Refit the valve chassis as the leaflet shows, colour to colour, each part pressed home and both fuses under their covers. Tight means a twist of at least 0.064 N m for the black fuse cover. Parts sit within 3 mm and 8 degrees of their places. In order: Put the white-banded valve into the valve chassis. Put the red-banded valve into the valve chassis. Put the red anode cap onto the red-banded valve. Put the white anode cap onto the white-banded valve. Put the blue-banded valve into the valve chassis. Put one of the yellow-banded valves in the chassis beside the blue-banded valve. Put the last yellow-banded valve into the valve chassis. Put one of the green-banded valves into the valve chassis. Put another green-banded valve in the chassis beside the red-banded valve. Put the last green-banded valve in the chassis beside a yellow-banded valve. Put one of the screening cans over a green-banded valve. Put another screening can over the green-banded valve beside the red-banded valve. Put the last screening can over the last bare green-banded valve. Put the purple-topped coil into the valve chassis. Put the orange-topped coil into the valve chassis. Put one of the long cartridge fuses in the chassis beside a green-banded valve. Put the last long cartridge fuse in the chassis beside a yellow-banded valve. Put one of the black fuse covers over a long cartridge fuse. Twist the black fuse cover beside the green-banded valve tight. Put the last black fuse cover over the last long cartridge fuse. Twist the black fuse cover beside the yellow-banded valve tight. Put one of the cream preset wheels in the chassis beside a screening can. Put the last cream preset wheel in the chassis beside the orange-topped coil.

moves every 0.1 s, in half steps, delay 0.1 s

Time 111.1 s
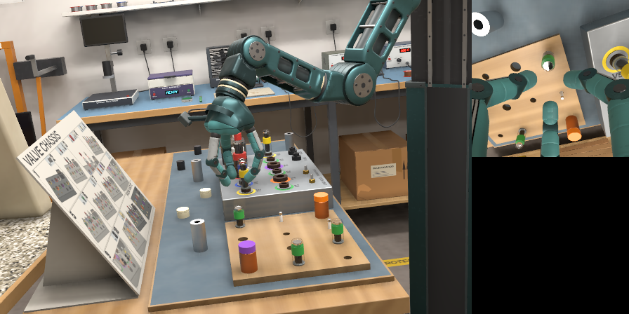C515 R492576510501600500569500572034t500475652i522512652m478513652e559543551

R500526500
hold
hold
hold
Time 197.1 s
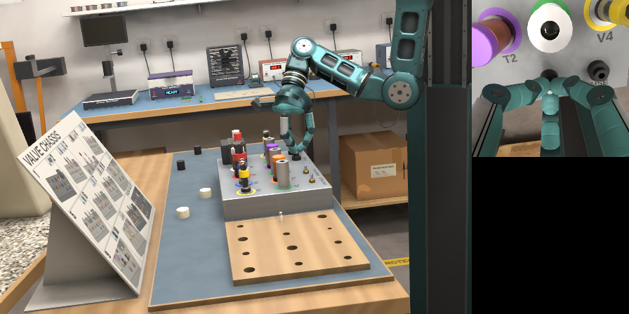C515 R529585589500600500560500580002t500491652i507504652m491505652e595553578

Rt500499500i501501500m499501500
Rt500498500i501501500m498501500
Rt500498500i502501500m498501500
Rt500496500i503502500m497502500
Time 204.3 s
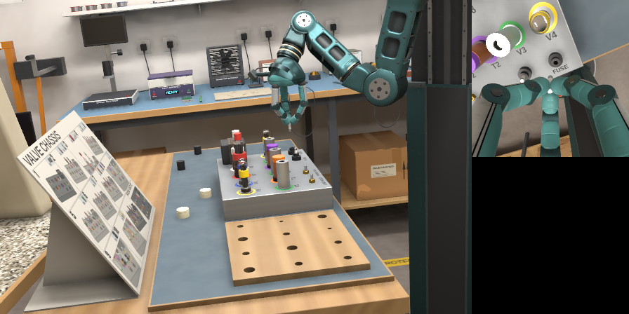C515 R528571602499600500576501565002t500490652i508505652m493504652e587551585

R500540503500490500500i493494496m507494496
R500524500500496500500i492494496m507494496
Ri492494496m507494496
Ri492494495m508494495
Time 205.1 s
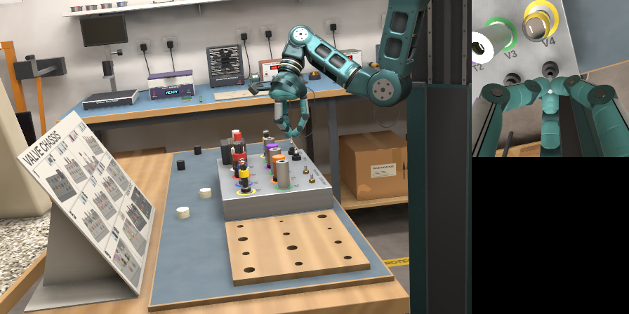C515 R528579604500600500569500573002t500490652i508505652m492504652e589552584

R503514500i493494495m508494495
R500514500i493494495m508494495
R500508500i493494495m507494495
Ri493494495m507494495
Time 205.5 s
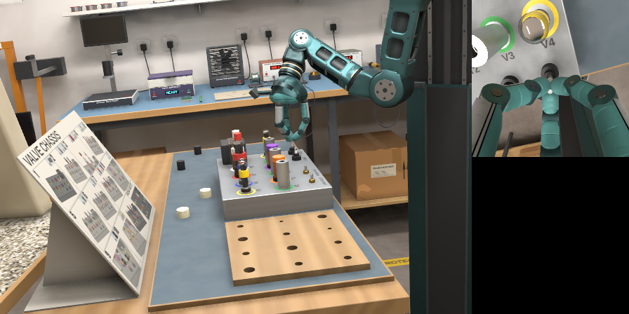C515 R528582604500600500569500573002t500490652i508505652m492504652e590552583

R500500500i493494495m507494495
Ri493494496m507494496
R500502500i493494496m507494496
R500506500i493494496m507494496
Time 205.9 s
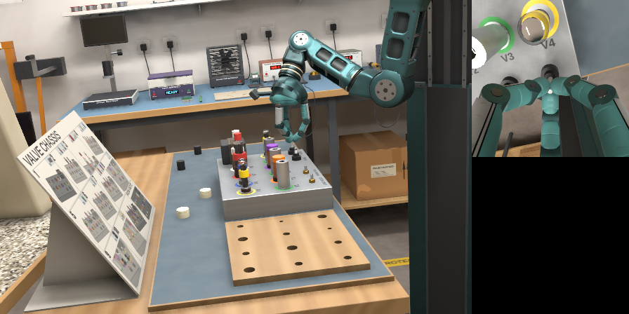C515 R528582604500600500569500573002t500490652i508505652m493504652e590552583

R500512500i492494495m507494495
R500516500i492494495m507494495
R500514500i492494495m507494495
R500508500i492494495m507494495
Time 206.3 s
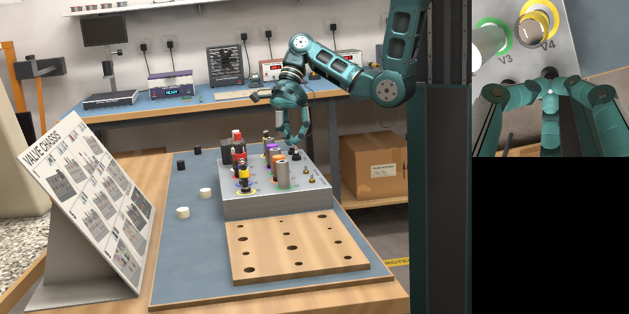C515 R528584604500600500569500573002t500490652i508505652m493504652e591552583

Ri492494495m507494495
Ri492494495m507494495
Ri492494495m507494495
Rt500505498i494495497m505495497
Rt500502499i498498499m502498499
Rt500499500i501500500m499500500
Rt500499500i501501500m499501500
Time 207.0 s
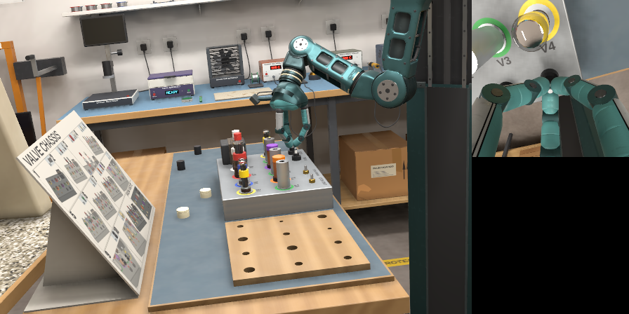C515 R528585604500600500569500573002t500490652i508505652m492505652e591552582

Rt500498500i502501500m498501500
Rt500498500i502501500
Rt500496500i503502500m497502500
Ri503502500m497502500
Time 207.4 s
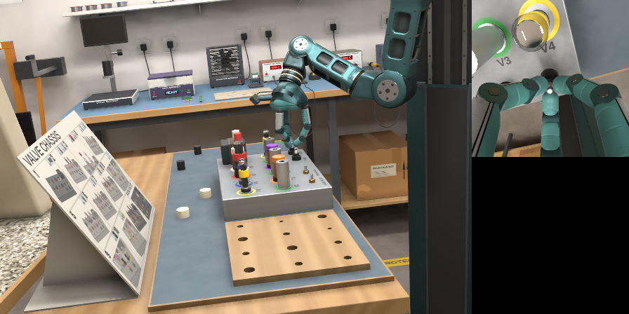C515 R528585604500600500569500573007t500488652i510506652m490506652e591552582

Rm497502500
Rt500499500i502501500
R500498500t500497500i503502500m497502500
R502480499t500492500i507504500m492504500
R500460497t500489500i509505500m490506500
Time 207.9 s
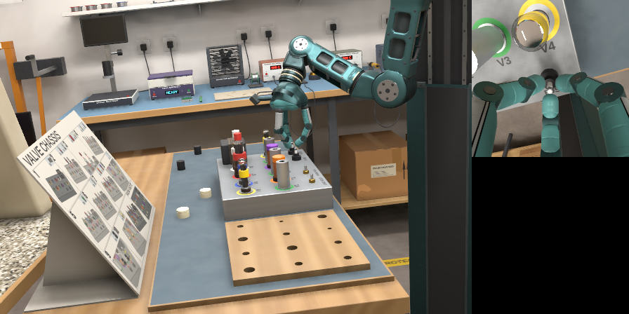C515 R528585604500600500569500573015t500484652i514508652m487508652e591552582

R499448496500512500500
R499446493500524500500
R500454490500530500500
R497460484500532500500
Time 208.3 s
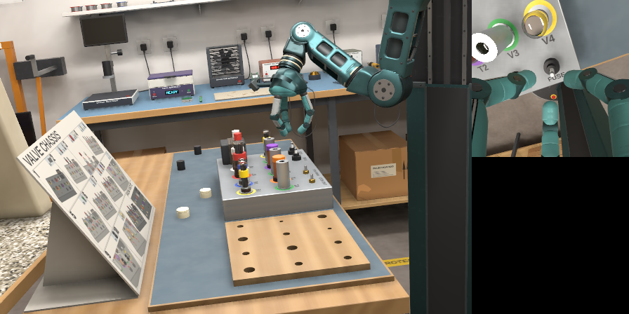C515 R528575603500600500575500566036t500473652i522513652m477513652e589552584

R497454471500532500500
R498446456500532500500
R496448434500528500500
R493456415500522500500
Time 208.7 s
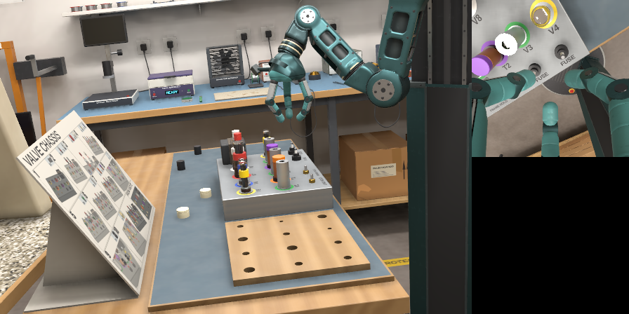C515 R528565597500600500589500546037t500473652i523513652m477514652e587551582

R493468403499508498500
R492480398499492498500
R492490404500478500500
R493496411498470501500
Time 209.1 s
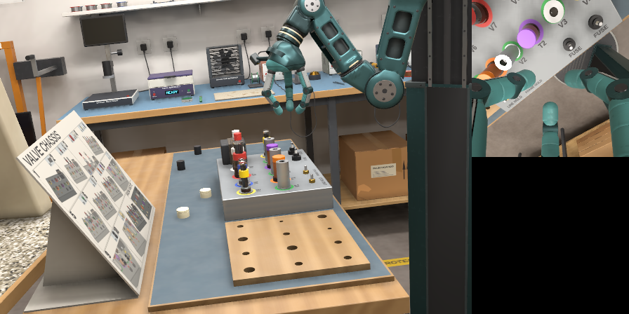C515 R526557576500600501592500540037t500473652i523513652m477514652e583551577

R494498420497466500500
R494500425497464500500
R495500430500464500500
R494500433500464500500
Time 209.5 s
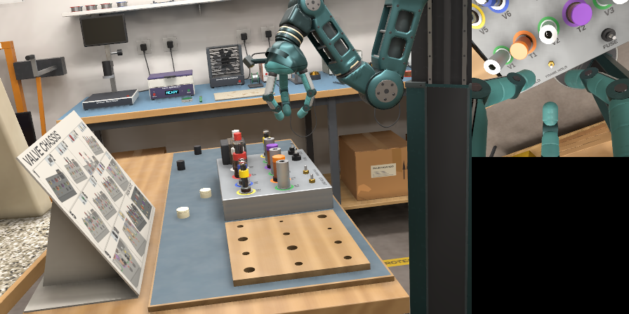C515 R525557558500600501579500561037t500473652i523513652m477514652e580550572

R494500435497464500500
R495500437497464500500
R495500437498464501500
R495500440500466500500
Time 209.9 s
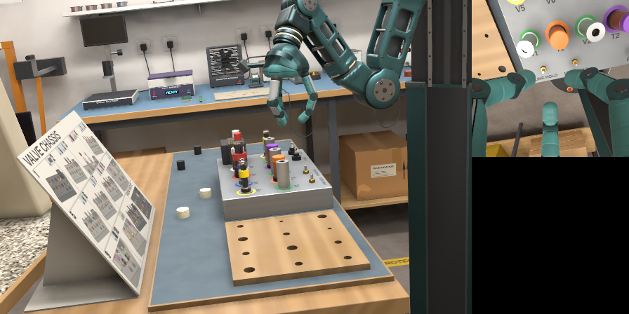C515 R524557544500600501559500581037t500473652i523513652m477514652e576549568

R495500440499466498500
R495500437499464498500
R495500437498464501500
R495500440498464501500
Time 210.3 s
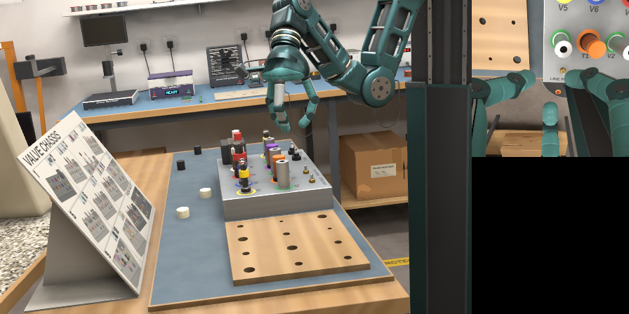C515 R523557530500600501535499594037t500473652i523513652m477514652e572546562

R495500440500464500500
R494498438500466500500
R495498437497466500500
R495500437497464500500
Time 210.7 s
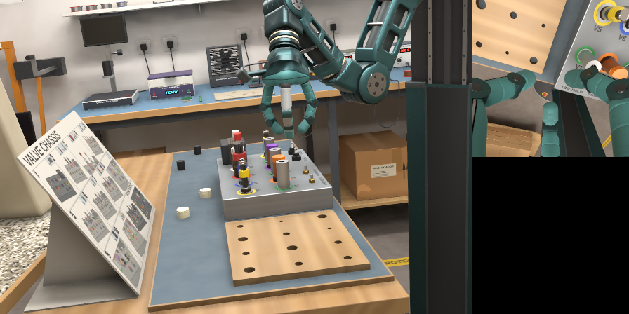C515 R522557516500600501509499600037t500473652i523513652m477514652e567543556

R495500440500464500500
R496500441500466500500
R497500446497466500500
R495500450497466500500
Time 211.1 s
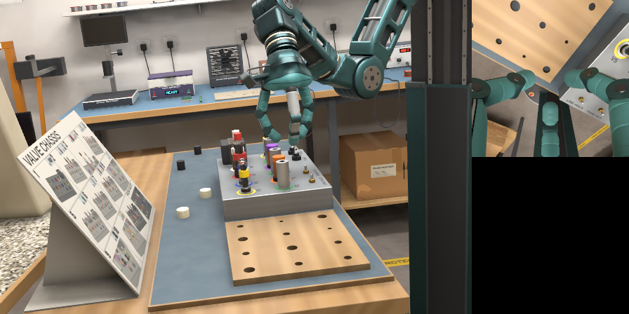C515 R521557503500600501482499598037t500473652i523513652m477514652e562538548

R496498454500474500500
R499498460500482500500
R498500476498490501500
hold
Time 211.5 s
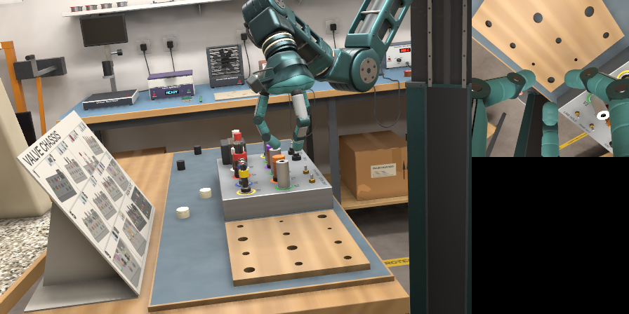C515 R520557492500600501462499593037t500473652i523513652m477514652e559533542

hold
hold
hold
hold
